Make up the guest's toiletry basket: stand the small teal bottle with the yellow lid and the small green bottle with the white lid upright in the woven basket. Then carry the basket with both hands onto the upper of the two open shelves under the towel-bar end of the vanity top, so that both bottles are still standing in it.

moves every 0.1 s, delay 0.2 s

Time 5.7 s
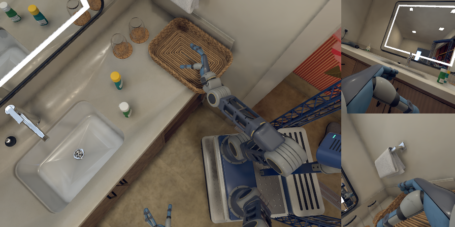C574 R519726376412517544542485589081t513490603i518589604m503589605r489589602e597700271 L490766223480522595595527514081t513510603i518411604m503411605r489410602e569703206

R482517526492493502500t500509501i500496501m500498500r500495500
R481516524494496503500t500503500i500497500m500496500
R481515522t500509501i500495501m500497500r500495500
R481514519500501502500t500501499i500498499m500496500
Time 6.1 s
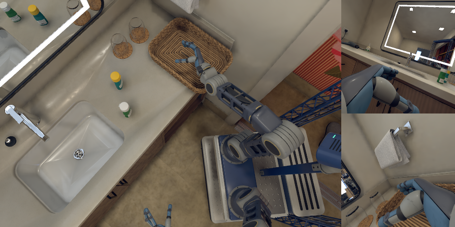C574 R513731384408522533533495594077t513495605i518584605m503585605r490585602e594698286 L490766223480522595595527514081t513510603i518411604m503411605r489410602e569703206

R481514516501502501500t500502500i500499500m500499500r500496500 L501499501
R481512513502504498500t500512500i500494500m500495500r500497500
R482510511502506496500t500503500i500496500m500495500r500495500
R481508508501509494500t500501499m500495500r500496500
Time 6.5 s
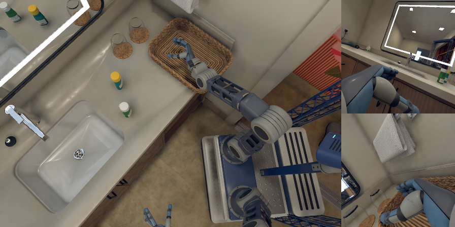C574 R504738392407520531531499595066t513502605i518579606m503581605r490580602e586697297 L490766223480522595595527514081t513510603i518411604m503411605r489410602e569703206

R481507506500511492500t500499499i500498499m500495500r500495500
R482506503498512490500t500501499i500497499m500495500r500496500
R484505500496514490500t500503500i500496500m500495500r500496500
R485503499494514490500t500503500i500498500m500499500
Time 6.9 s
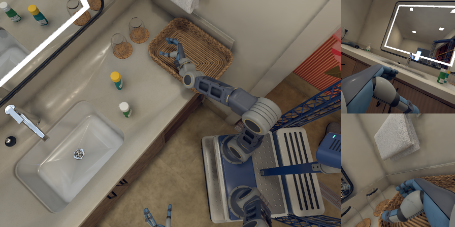C574 R495742396414527543543493590057t513506605i518575606m503575605r490574602e579699304 L490766223480522595595527514081t513510603i518411604m503411605r489410602e569703207

R487503498493513489500t500513499i500493500m500497499r500498500
R489502498492513490500t500505500i500497500m500498500
R490501497491513490500t501515498i500490499m500494499r500499500
R490500497490512490500t500495500i500501500m500498500
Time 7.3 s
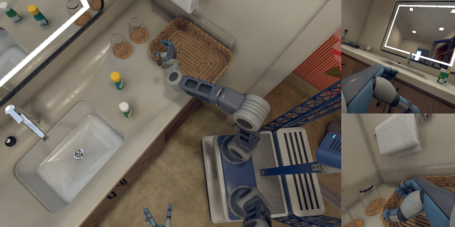C574 R488744396429543556559492581047t513511604i518570605m503571605r490570602e571700308 L490766223480522595595527514081t513510603i518411604m503411605r489410602e569703207

R491500497490512490500
R491500497490511491500
R492500498490511491500
R493499498490510491500
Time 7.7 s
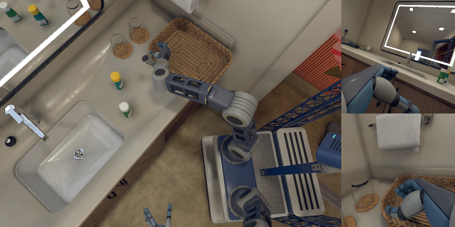C574 R484744394448561560572492569040t513515604i518567605m504568605r490569602e562704312 L490766223480522595595527514081t513510603i518411604m503411605r489410602e569703207

R494499498491508492500
R496500499493506494500
R497500500495504496500
R499500501498502498500
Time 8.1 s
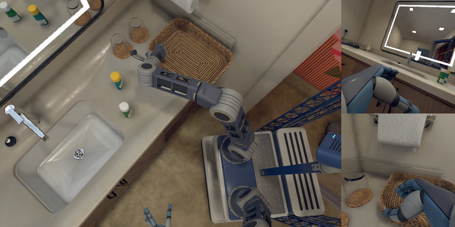C574 R481744393466575557580492559045t513511604i518569605m504568605r490569602e552709317 L490766223480522595595527514081t513510603i518411604m503411605r489410602e569703207

hold
hold
hold
hold
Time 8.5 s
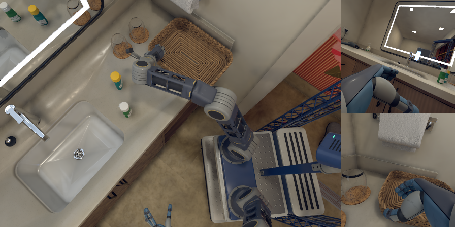C574 R481745393471579555582491557045t513511604i518569605m504568605r490569602e549712318 L490766223480522595595527514081t513510603i518411604m503411605r489410602e569703207

hold
R502500502
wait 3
R500507503
R499514504
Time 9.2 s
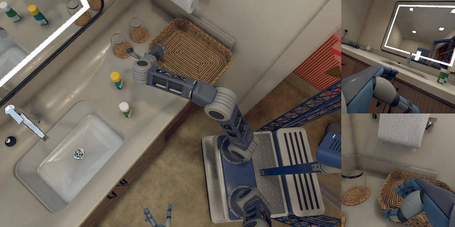C574 R481745393471578555582491557045t513511604i518569605m504568605r490569602e549711319 L490766223480522595595527514081t513510603i518411604m503411605r489410602e569703207

R499521506
R498523507t500504500i500495500m500496500r500495500
R498522506t500509500m500498500
R498519505t500504500m500496500
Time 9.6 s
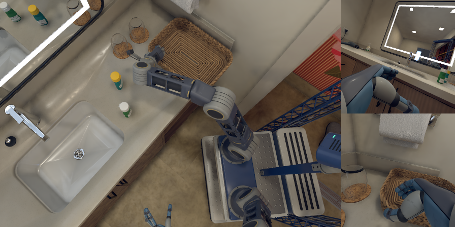C574 R480751394471578555582491557045t513511604i518569605m504568605r490569602e548712319 L490766223480522595595527514081t513510603i518411604m503411605r489410602e569703207

R499515505t501511499i500494500m500497500
R499512505t500499500i500499500m500498500
R500508503
Ri500502500m500500501
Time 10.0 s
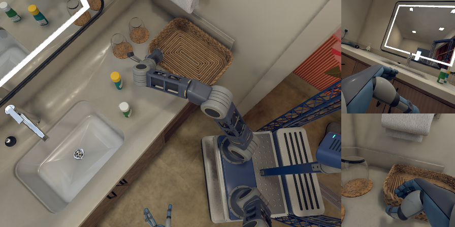C574 R479759396471578555582491557031t513519604i517562605m504564605r490565602e546714321 L490766223480522595595527514081t513510603i518411604m503411605r489410602e569703207

R501500501
hold
Rt500504500i500495500m500495500r500495500
hold
Rm500494499r500495500
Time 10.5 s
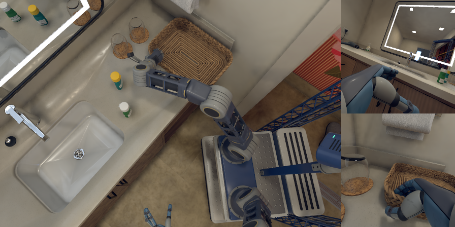C574 R479760397471578555582491557035t513516604i518563605m504563606r490564602e546714322 L490766223480522595595527514081t513510603i518411604m503411605r489410602e569703207

Rt500504500i500495500m500494500r500495500
Ri500495500m500495500r500495500
Rt500503500i500495500m500495500r500495500
Rt500503500i500495500m500495500r500495500
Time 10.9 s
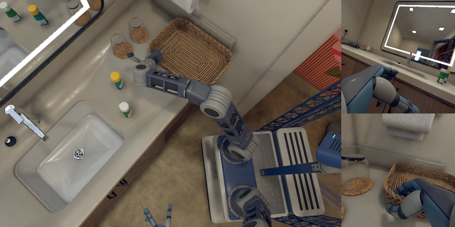C574 R479760397471578555582491557025t513520604i517558605m504557605r490559602e546714322 L490766223480522595595527514081t513510603i518411604m503411605r489410602e569703207

Rt500503500i500495500m500495500r500495500
Rt500501500i500495500m500495500r500495500
Rt500499500i500495500m500495500r500495500
Ri500495500m500495500
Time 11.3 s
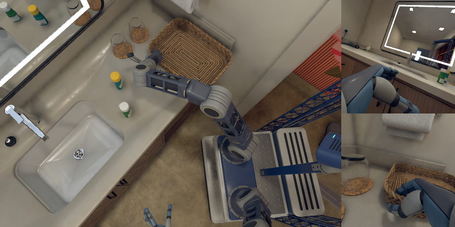C574 R479760397471578555582491557015t513523604i517551605m504550605r490552602e546714322 L490766223480522595595527514081t513510603i518411604m503411605r489410602e569703207

Ri500495500m500495500r500500499
Ri500494500m500500499
Rt501514497i500494497m500497498r500498499
Rt503527491i499488494m500493496r500497499
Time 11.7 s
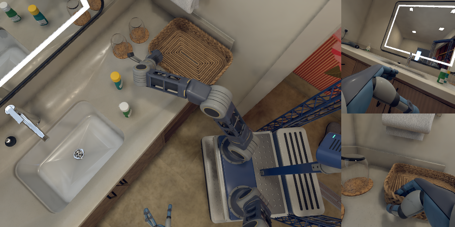C574 R479760397471578555582491557012t513521604i518545606m504546606r490550602e546714322 L490766223480522595595527514081t513510603i518411604m503411605r489410602e569703207

Rt504535484i499484490m501489494r500496499
R501500500t504533485r501495498
R500500496500498500500i499482491m500487494
R498500491500495500500t505532485r501494498
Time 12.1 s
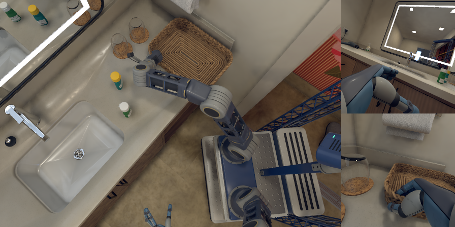C574 R479760397471578555582491557007t512525604i517543605m504546605r489550602e546714322 L490766223480522595595527514081t513510603i518411604m503411605r489410602e569703207

R495500484500492501500
R494501479499490501500i499482490
R493501476499489500500
R493500474500488500500
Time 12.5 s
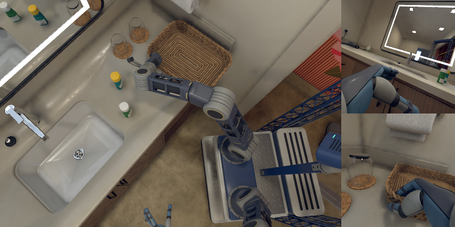C574 R477760391465578552576491564007t512525604i517543605m500545606r490548602e548712319 L490766223480522595595527514081t513510603i518411604m503411605r489410602e569703207

R494500473500488500500
R495500473499489500500
R495500473499489500500
R495500472500489500500
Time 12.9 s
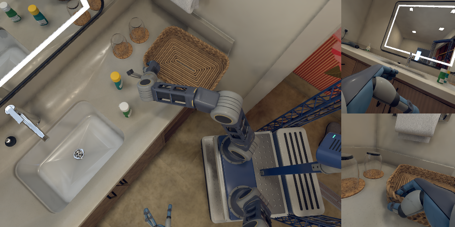C574 R474760379457578545564491577006t513525604i518543605m501544605r490547601e553708314 L490766223480522595595527514081t513510603i518411604m503411605r489410602e569703207

R497500472500489500500
R498500472500489500500t504534484i498483491r500499500
R499500472499489500500
R499500472499489500500
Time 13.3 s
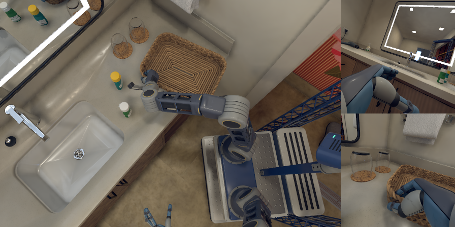C574 R472760367450578537550491586006t513524604i518543605m501544605r490546601e559704309 L490766223480522595595527514081t513510603i518411604m503411605r489410602e569703207

R501500473500489500500
R503500472500488501500
R506500472499488501500
R508500473499489500500t501530486i498484492r500498499
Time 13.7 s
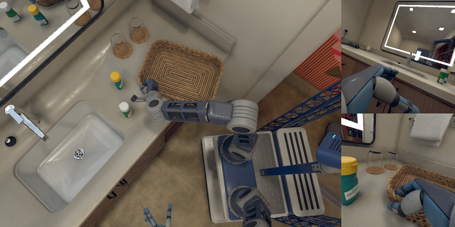C574 R471760354445579528535491593006t514525604i518543605m501544605r490546601e565702304 L490766223480522595595527514081t513510603i518411604m503411605r489410602e569703207

R509500474500489500500t501532485i498483491
R510500474500488500500t502533484m503489494r500498499
R513500474499488500500i498482490
R515500476499488500500t501530486i499484492m503490495
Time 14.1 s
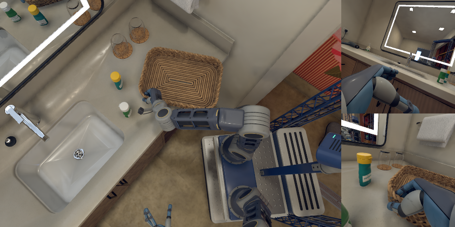C574 R474760342440578518518491598006t514525604i517543605m501543605r489545601e574699298 L490766223480522595595527514081t513510603i518411604m503411605r489410602e569703207

R515500479500489500500t499524490i499487494m502493496r500500501
R515499481500490500500m500494497
R513500485500492500500i500488494m498495497
R510500491500494500500r500498500
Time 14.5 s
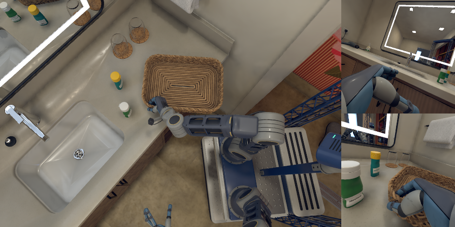C574 R480760331438578508501491600006t514525604i516543605m505543605r490545601e584697292 L490766223480522595595527514081t513510603i518411604m503411605r489410602e569703207

R506500496i499487494m501493497
Rt500527488i495484492m501492496r501498499
Rt500530486i496482491r501497499
Rt501527489i500484493m500492496
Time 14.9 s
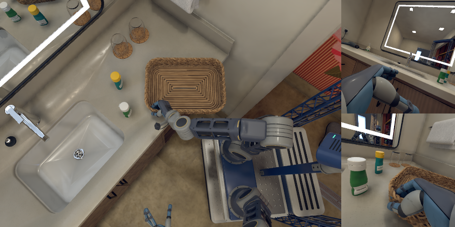C574 R483760327438578504494491599006t513525604i517544605m504544605r489544602e591697289 L490766223480522595595527514081t513510603i518411604m503411605r489410602e569703207

Rt500518494i499489496m500495498r500499499
Rt500506498i499496498m500498499r500500499
Rt500499500i499501500m500501500r500501500
Rt500497500i500503500m500503500r500503500
Rt500496500i500505500m500505500r500506500
Rt500486500i500519500m500520500r500515501
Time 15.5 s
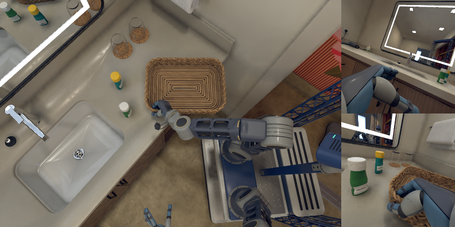C574 R483760327438578504494491599009t513523604i517545605m504545605r490544601e591697289 L490766223480522595595527514081t513510603i518411604m503411605r489410602e569703207

Rt500486500i500517500m500516500r500519501
Rt500493500i501514500m500513500
Rm499506500
Rt500502500
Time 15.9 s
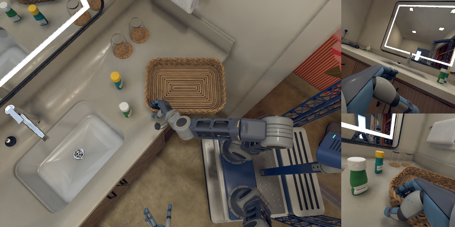C574 R483760327438578504494491599038t513511604i517562606m504561605r490561602e591697289 L490766223480522595595527514081t513510603i518411604m503411605r489410602e569703207

Rt500502500
hold
R501498501t499500500i500501500m500501500r500501500
R502492501t500499500
R503483501t500497500i500503500m500503500r500503500
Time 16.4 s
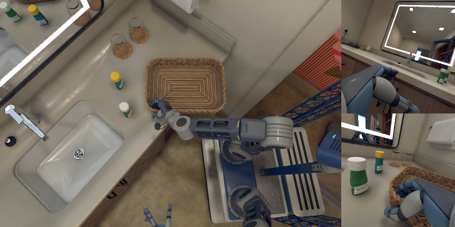C574 R483760327438578504494491599040t513513604i518565606m503566606r490566602e591697289 L490766223480522595595527514081t513510603i518411604m503411605r489410602e569703207

R503475500
R502471500499500500500t500496500i500505500m500505500r500505500
R498476500499502503500m500503500
R494484498498504507500t500495500i500505500m500505500r500505500
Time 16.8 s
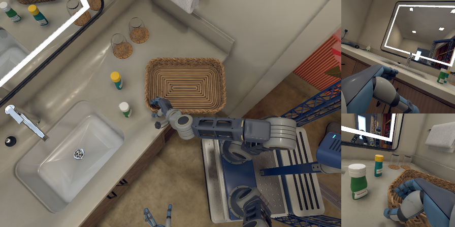C574 R484753327438578504494491599044t513511604i518567606m503568606r490568602e594697288 L490766223480522595595527514081t513510603i518411604m503411605r489410602e569703207

R490490497497505509500i500504500r500504500
R488491497498505509500t500495500i500505500m500505500r500505500
R487493497498506509500t500495500i500504500m500504500r500504500
R487493497497506509500t500494500i500505500m500505500r500505500
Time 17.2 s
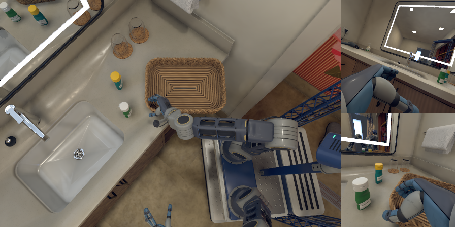C574 R481745325432573505500493600054t513506604i518573606m503573606r490573602e594697288 L490766223480522595595527514081t513510603i518411604m503411605r489410602e569703207

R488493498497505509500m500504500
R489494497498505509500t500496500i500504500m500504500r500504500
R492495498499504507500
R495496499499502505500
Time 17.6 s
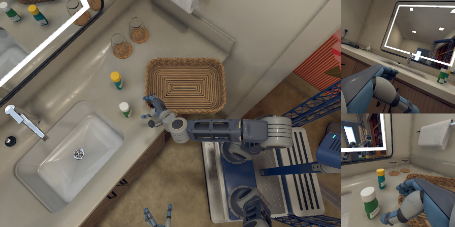C574 R475742324425565508508497600064t513501604i518578606m503577606r490578602e589697289 L490766223480522595595527514081t513510603i518411604m503411605r489410602e569703207

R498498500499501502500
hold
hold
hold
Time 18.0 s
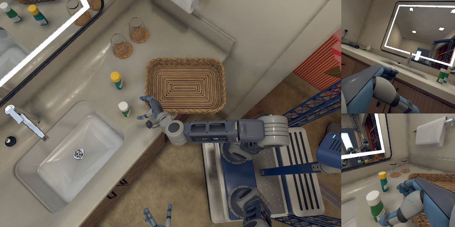C574 R472740323419558510513500599070t512498604i518581606m503580606r490581602e587697290 L490766223480522595595527514081t513510603i518411604m503411605r489410602e569703207

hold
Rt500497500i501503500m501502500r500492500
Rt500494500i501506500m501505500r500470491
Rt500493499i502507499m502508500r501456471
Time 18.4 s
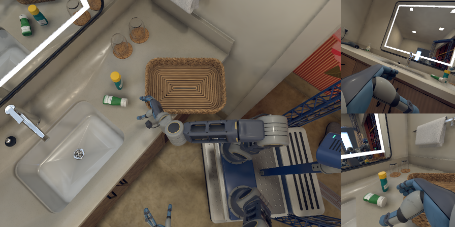C574 R472740323419558510513500599070t512498604i518581606m503580606r490581602e587697290 L490766223480522595595527514081t513510603i518411604m503411605r489410602e569703207

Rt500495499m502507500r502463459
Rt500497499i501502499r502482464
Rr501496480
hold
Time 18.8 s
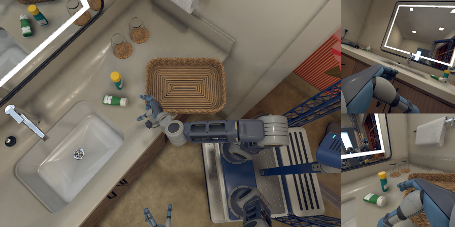C574 R472740323419558510513500599081t512491604i520588605m505588606r491538577e587697290 L490766223480522595595527514081t513510603i518411604m503411605r489410602e569703207

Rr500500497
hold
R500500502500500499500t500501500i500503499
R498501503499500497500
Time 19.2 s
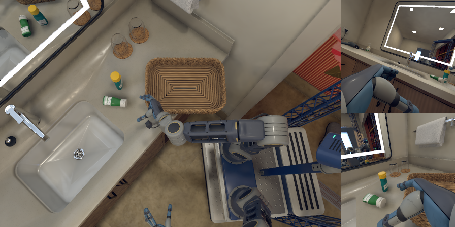C574 R472740323419558510513500599081t512489603i520586605m506589606r492534556e587697290 L490766223480522595595527514081t513510603i518411604m503411605r489410602e569703207

R495501505498500494500t500502501i500501500m500498500
R492501508497500491500
R490502510497501489500t500504501i500497500m500496499
R488503511497501489500i500499500m500501500
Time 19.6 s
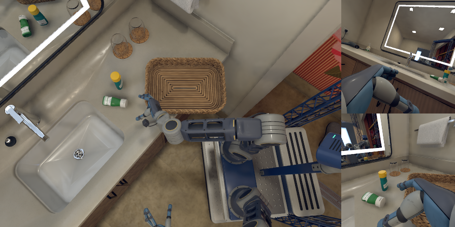C574 R470741324424564509513501599081t512491603i520587605m506588606r492534556e585697291 L490766223480522595595527514081t513510603i518411604m503411605r489410602e569703207

R487503511497500489500t500512502i500497501m500497500r500500499
R486503511498500490500t500503500i500498500m500496500
R486504511499500492500t500504500i500496500
R485505510499500493500m500495500e474507516
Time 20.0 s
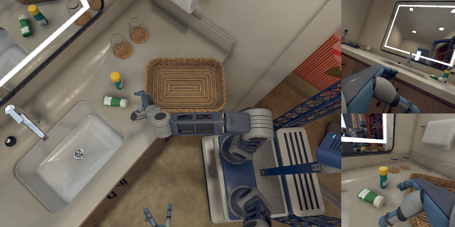C574 R465742328435576507514503599074t512498605i520584606m506586605r492534555e576698296 L490766223480522595595527514081t513510603i518411604m503411605r489410602e569703207

R485505510499501493500t500503500i501497500m500495500r500500501
R484505511499501493500t500503500i501496500m500495500
R483505509500501492500t500504500m500495500
R482506510500502491500i500497500m500496500
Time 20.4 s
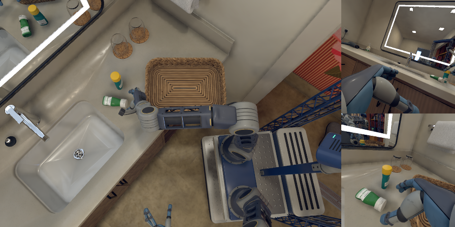C574 R458745332445583506515503599066t513501605i520580606m505579605r492534555e565701302 L490766223480522595595527514081t513510603i518411604m503411605r489410602e569703207

R483506509500502491500t500501500i500501500m500499500
R487504507500501492500t501512500i499495500m500494499r500500498
R492502505500501495500t500503500i500499500m500498500r500500499
R497501502t501514499i499493500m500492499r500500498
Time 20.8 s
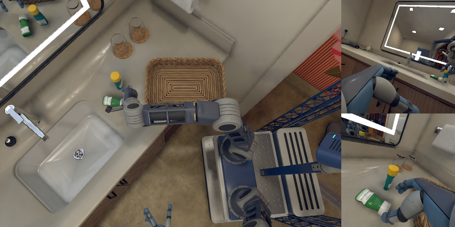C574 R451747336456590507518501598060t513504605i520577606m505575605r492534556e552707307 L490766223480522595595527514081t513510603i518411604m503411605r489410602e569703207

Rt500494500i500500499m500502501r500500501
hold
Ri500503500
R501501501t500495499i500503500m500503499
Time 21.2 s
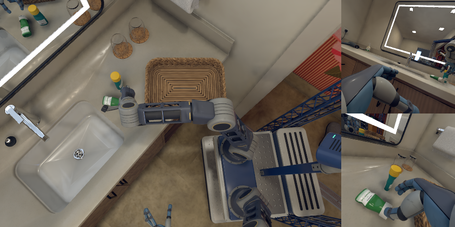C574 R449748336459591508518500598046t513513605i520572606m505570605r492534554e548709308 L490766223480522595595527514081t513510603i518411604m503411605r489410602e569703207

R499506502t500495499i500505500m500505499
R495512503m500504500
R491520503t500497500
R489526503
